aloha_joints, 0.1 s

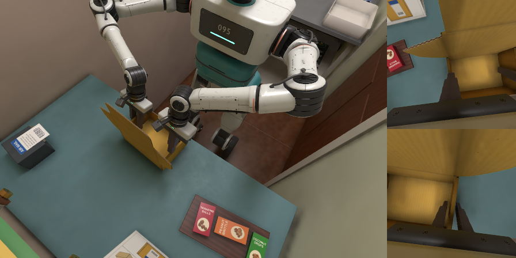R joints 87 41 -102 106 -110 73 74, 494 -171 26, 24 -1 -97, -6 -100 0, 26. L joints 108 16 -116 93 -86 65 71, 518 44 98, 24 -2 -97, -7 -100 0, 0. Torso joints 336. Base. Camera 733 247 794, -42 -23 -88, -57 82 6
[1.890, 0.276, -2.016, 1.620, -1.507, 1.127, 1.247, 0.00, 1.523, 0.707, -1.779, 1.855, -1.913, 1.274, 1.285, 0.20, 0.336, 0.000, 0.000, 0.000]

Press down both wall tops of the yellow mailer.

[1.866, 0.271, -2.029, 1.612, -1.526, 1.109, 1.252, 0.02, 1.566, 0.708, -1.745, 1.853, -1.856, 1.321, 1.260, 0.20, 0.336, 0.000, 0.000, 0.000]
